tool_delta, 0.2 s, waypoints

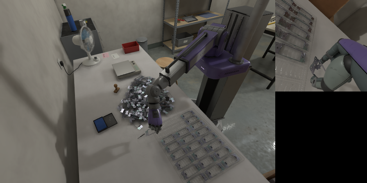R 50 732 457, -8 100 -3, 11 -2 -99, 15, tips 15 21 123, 15 70 123, 7 33 78, -8 30 70, -17 31 62. Base. Camera 819, -6 68 73, 100 9 0

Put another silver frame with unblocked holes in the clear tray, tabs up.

R573483521499494466486t500509498i501494499m500500500r500500499l501500500 B500501500
